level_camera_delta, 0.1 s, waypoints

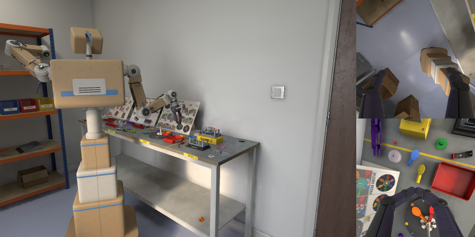R 8 380 1795, 24 97 6, -50 17 -85, 0, tips 0 -8 146, 0 5 147. L -1008 122 1777, 0 100 0, 96 0 27, 126, tips 0 75 146, 0 -74 147. Base. Camera 501, 0 19 98, 100 1 0

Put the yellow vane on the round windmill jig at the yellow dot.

R510515495504516508510t500491500i500510500 L501500501 B499500499
